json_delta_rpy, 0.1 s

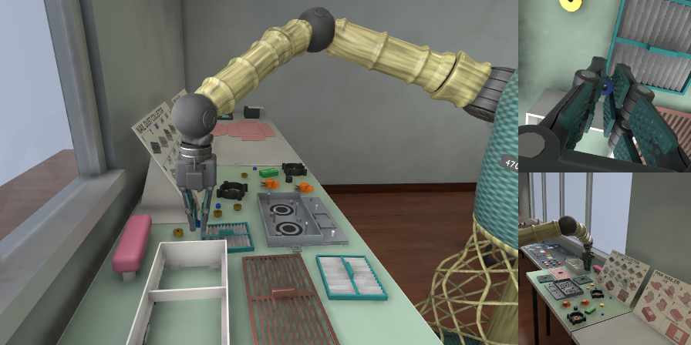R 856 -73 85, 0 0 -100, -100 0 0, 10. Base. Camera 797 507 426, -12 -92 -36, -99 11 4

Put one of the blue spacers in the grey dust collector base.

{"arm": {"position": {"x": -19.8, "y": -11.0, "z": 3.1}, "grip": 0.07}}
